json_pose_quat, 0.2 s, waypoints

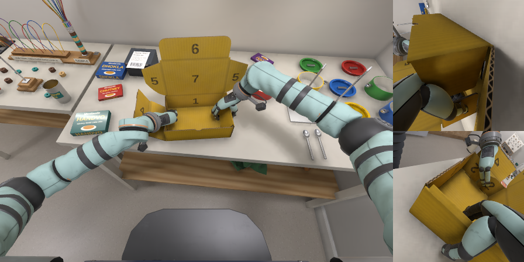R 513 -108 24, 0 -11 -99, -1 99 -11, 39, tips 13 14 104, 18 66 105, 4 65 106. L 519 110 32, 77 19 -61, -23 97 1, 0, tips 10 -32 104, 18 -41 105, 4 -42 104. Base. Head 0 52. Camera 122 0 551, 53 0 -85, 0 -100 0
{"right": {"position": [0.513, -0.108, 0.024], "rotation": [0.001, -0.004, 0.998, -0.055], "gripper": 0.039, "thumb": [0.013, 0.014, 0.104], "index": [0.018, 0.066, 0.105], "middle": [0.004, 0.065, 0.106]}, "left": {"position": [0.519, 0.110, 0.032], "rotation": [0.436, -0.101, 0.892, 0.055], "gripper": 0.000, "thumb": [0.010, -0.032, 0.104], "index": [0.018, -0.041, 0.105], "middle": [0.004, -0.042, 0.104]}, "base": [0.000, 0.000, 0.000], "head": [0.001, 0.906]}

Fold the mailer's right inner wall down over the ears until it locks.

{"right": {"position": [0.513, -0.110, 0.024], "rotation": [0.001, -0.008, 0.998, -0.055], "gripper": 0.033, "thumb": [0.013, 0.018, 0.104], "index": [0.018, 0.061, 0.105]}, "left": {"position": [0.519, 0.110, 0.030], "rotation": [0.438, -0.100, 0.892, 0.056], "thumb": [0.016, -0.062, 0.088], "index": [0.015, -0.022, 0.094], "middle": [0.005, -0.033, 0.099]}}
